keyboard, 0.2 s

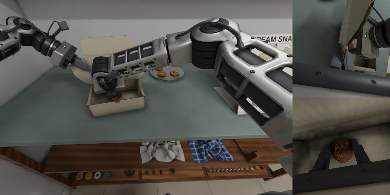R -153 347 403, -11 88 46, 97 0 24, 47. L -225 219 422, 72 67 18, 24 0 -97, 3. Base. Camera 366, 0 67 74, 100 0 0

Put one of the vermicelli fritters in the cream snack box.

R> x2 L> x3
